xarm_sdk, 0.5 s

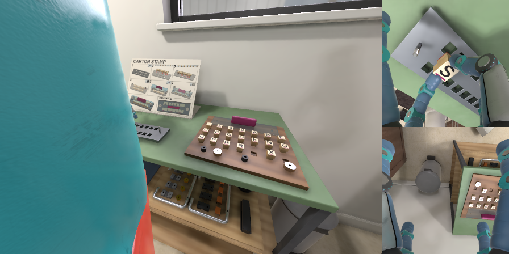R 450 -108 410, 0 0 -100, 0 100 0, 126, tips 0 -73 123, 72 0 123, 0 72 123, -72 0 123. L 112 667 62, 1 0 -100, 75 66 0, 18, tips 0 16 123, 76 0 122, 0 -16 123, -76 0 122. Base. Head 60 30. Camera 122 78 290, 43 75 -50, 87 -50 0
right.set_servo_cartesian([449.8, -107.6, 410.0, 179.9, -0.3, 180.0])
right.set_gripper_position(850)
right.move_thumb(0.0, -72.6, 123.2)
right.move_index(72.4, 0.0, 123.3)
right.move_middle(0.0, 72.4, 123.3)
right.move_ring(-72.4, 0.0, 123.3)
left.set_servo_cartesian([112.3, 666.9, 62.2, 179.9, 0.3, 131.2])
left.set_gripper_position(122)
left.move_thumb(0.0, 15.6, 122.7)
left.move_index(75.9, 0.0, 121.8)
left.move_middle(0.0, -15.9, 122.6)
left.move_ring(-75.9, 0.0, 121.8)
base.move(0.0, 0.0, 0.0)
head.move(59.9, 30.0)

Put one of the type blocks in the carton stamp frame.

right.set_servo_cartesian([449.8, -107.7, 409.9, 179.9, -0.3, 180.0])
left.set_servo_cartesian([113.4, 665.5, 61.1, 179.9, 0.4, 131.2])
left.set_gripper_position(22)
left.move_thumb(0.0, -1.2, 113.9)
left.move_index(75.8, 0.0, 121.9)
left.move_middle(0.0, 7.4, 109.0)
left.move_ring(-75.8, 0.0, 121.8)
base.move(-0.3, 0.0, 0.0)
